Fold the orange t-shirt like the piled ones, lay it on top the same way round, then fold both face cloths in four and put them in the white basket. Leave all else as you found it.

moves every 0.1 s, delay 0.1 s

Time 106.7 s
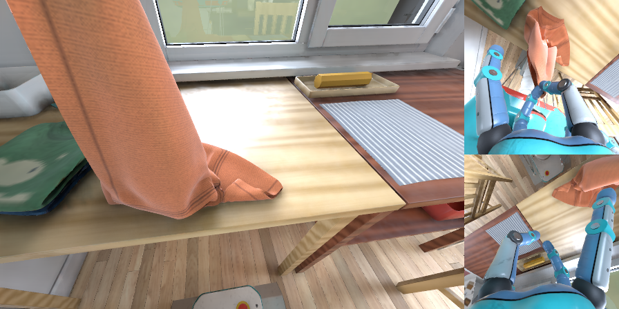C545 R536475295500600500460500592012t500487623i593500612m500512623r405500610e607438296 L476478288500600500513500599000t500504620i576500622m500495618r422500621e404432280 E492545

R500510501500493500500t500497500m500504500 L509518505
R500510500500493500500 L507518505
R500510500500492501500t500496500m500504500 L506517506
R500509501500492501500t500497500 L504517506
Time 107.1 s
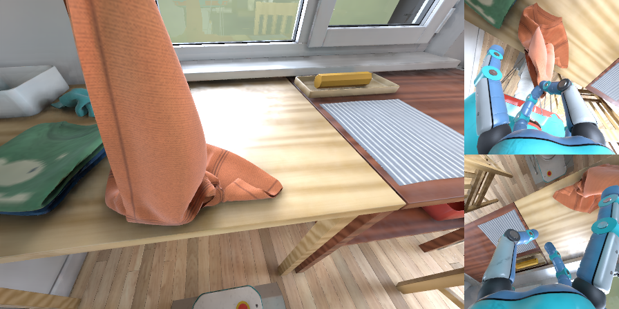C545 R536480296501600500450500586019t500483623i596500609m500516623r404500609e607441297 L480487290500600500513500599000t500504620i576500622m500495618r422500621e408436284 E492545

R500509501500493500500t500497500m500503500 L503517506
R500509500500493500500 L501516506
R499509500500493500500t500498500m500503500 L499516507
R500509501500493500500m500502500 L498515509
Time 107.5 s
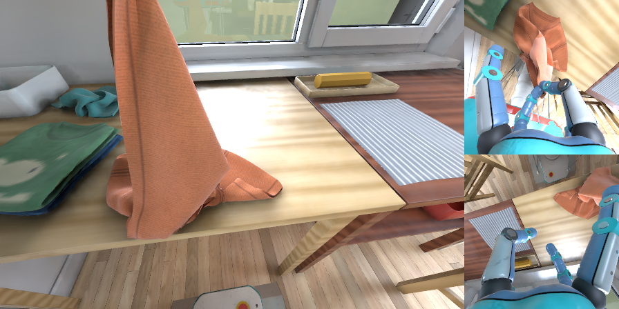C545 R536485296500600500440500580026t500480623i596500608m500520623r404500608e607445298 L481495294500600500513500599000t500504620i576500622m500495618r422500621e409441286 E492545

R500509501500493500500t500497500m500503500 L497514510
R499509501500494500500t500498500 L497514512
R499509500500494500500t500497500m500503500 L496514513
R499509500500493500500 L495514515
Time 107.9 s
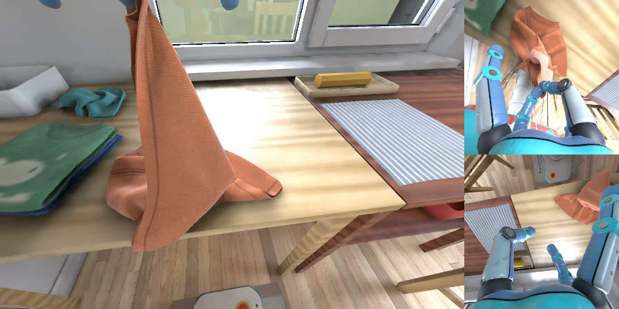C545 R536489297500600500432500574031t500477623i596500608m500522623r404500608e607448298 L480501298500600500513500599000t500504620i576500622m500495618r422500621e409446287 E492545

R499509500500493500500t500497500m500503500 L495513515
R499509500500493500500 L495513516501500500500
R500508501501494500500t500497500m500503500 L495513516
R499508501500494500500 L494513517
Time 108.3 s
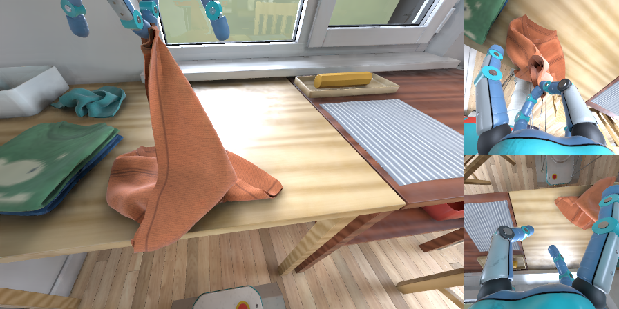C545 R536494298500600500425500566037t500474623i596500608m500525623r404500608e607451299 L478508306500600500513500599000t500504620i576500622m500495618r422500621e408450288 E492545

R499508500500493500500t500498500m500503500 L494513516
R499508500500493500500 L494513516
R499508500500493500500t500498500m500503500 L495513516
R499507501500494501500m500502500 L495512515
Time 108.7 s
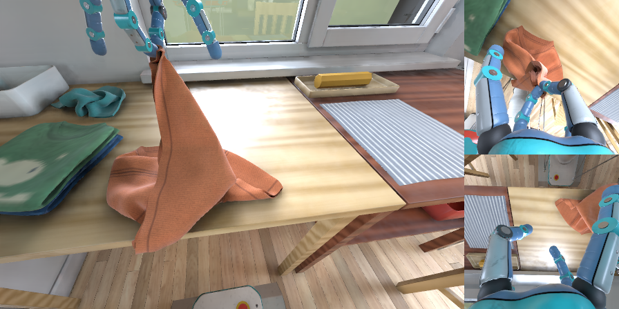C545 R535498298500600500419500558043t500472623i596500608m500528623r404500608e607454300 L475514313500600501513499599000t500504620i576500622m500495618r422500621e408454288 E492545

R499507501500494501500t500497500m500502500 L495512515
R499507501500494500500t500498500 L495513515
R499507500500494500500t500498500m500502500 L495513514
R499506500500494500500 L495513514
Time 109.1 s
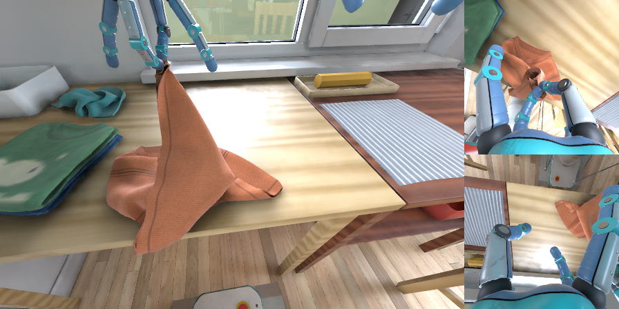C545 R535502299500600500414500551048t500469623i596500608m500530623r404500608e607457301 L473520320500600500513500599000t500504620i576500622m500495618r422500621e408458289 E492545

R499506500501494500500t500498500m500502500 L495513514
R499506500501495500500 L494512514
R499506500500495500500t500498500m500502500 L494512514
R499506501500494500500m500502500 L495513515
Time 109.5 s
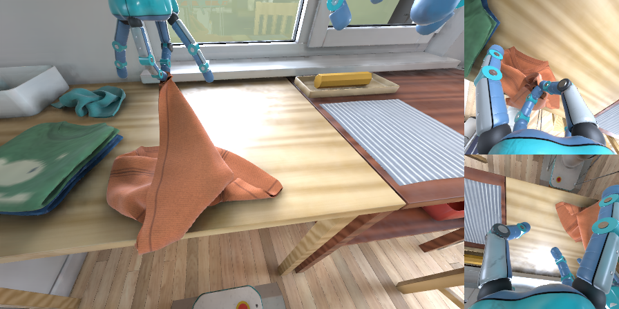C545 R534505300500600500410500543051t500467623i596500608m500532623r404500608e606459301 L471526327500600500513500599000t500504620i576500622m500495618r422500621e410462290 E492545

R499506501500494500500t500498500m500503500 L494513515
R499506500500494500500m500502500 L494512515
R499506500500494500500t500498500m500502500 L494512514
R499506500500494500500t500498500 L494512514
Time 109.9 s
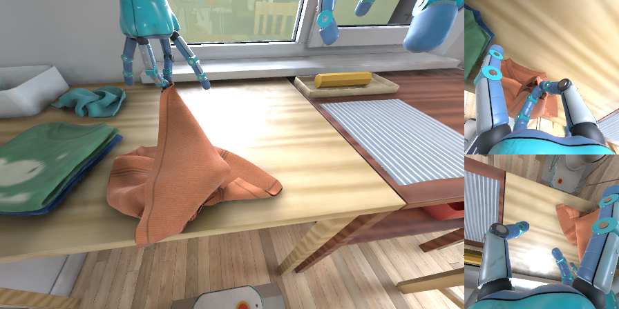C545 R534508300500600500406500535056t500465623i596500608m500535623r404500608e606461301 L468533334500600500513500599000t500504620i576500622m500495618r422500621e412467290 E492545

R499505500500494500500t500498500m500502500 L494512514
R499504500500495500500 L495510513
R499503500500496500500t500499500 L496508511
R499502500500497500500m500501500 L497506508
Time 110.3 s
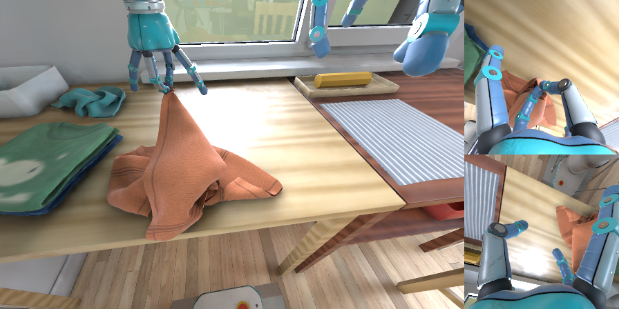C545 R533511301500600500404500526060t500463623i596500608m500537623r404500608e605463302 L466538340500600500512500599000t500504620i576500622m500495618r422500621e415470291 E492545

R499501500500497500500 L497504506
R500500499
L500500500
hold
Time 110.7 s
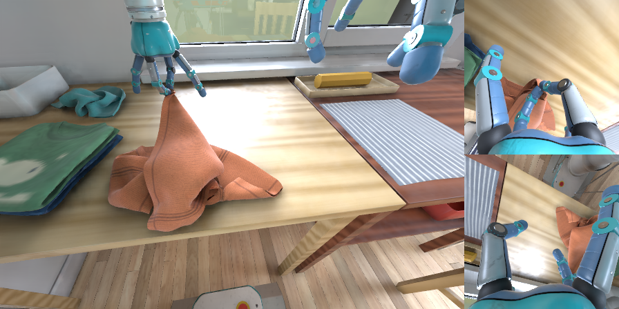C545 R533512301500600500403501523061t500463623i596500608m500537623r404500608e605464302 L465541343500600500512500599000t500504620i576500622m500495618r422500621e417472291 E492545

hold
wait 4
R497501498501499501500
R493503497501498501500
R490505495501497500500
